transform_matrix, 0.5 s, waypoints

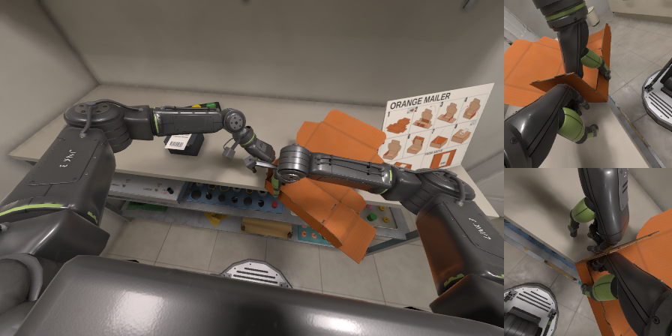R 377 -32 893, -32 2 -95, 95 -1 -32, 45, tips 15 41 124, 14 103 124, 3 100 124, -13 105 122, -28 104 102. L 453 27 900, -2 4 -100, 8 100 3, 21, tips 15 -22 124, 14 -73 125, 6 -44 74, -10 -40 66, -21 -39 59. Base. Head 8 54. Camera 97 10 1408, 59 8 -81, 14 -99 0
right matrix: 0.015 0.948 -0.319 0.377 1.000 -0.011 0.015 -0.032 0.011 -0.319 -0.948 0.893; gripper: 0.045; thumb: 0.015 0.041 0.124; index: 0.014 0.103 0.124; middle: 0.003 0.100 0.124; ring: -0.013 0.105 0.122; little: -0.028 0.104 0.102
left matrix: -0.997 0.077 -0.023 0.453 0.076 0.996 0.036 0.027 0.025 0.034 -0.999 0.900; gripper: 0.021; thumb: 0.015 -0.022 0.124; index: 0.014 -0.073 0.125; middle: 0.006 -0.044 0.074; ring: -0.010 -0.040 0.066; little: -0.021 -0.039 0.059
base: 0.000 0.000 0.000
head: 0.141 0.935

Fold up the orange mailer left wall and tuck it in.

right matrix: -0.010 0.945 -0.326 0.377 1.000 0.011 0.000 -0.028 0.004 -0.326 -0.945 0.894; gripper: 0.043; thumb: 0.014 0.044 0.123; index: 0.016 0.104 0.124; middle: 0.004 0.101 0.124; ring: -0.013 0.106 0.122
left matrix: -0.997 0.082 -0.007 0.450 0.077 0.962 0.261 0.014 0.028 0.260 -0.965 0.896; gripper: 0.022; thumb: 0.015 -0.023 0.124; index: 0.014 -0.077 0.125; middle: 0.006 -0.044 0.075; ring: -0.010 -0.040 0.065
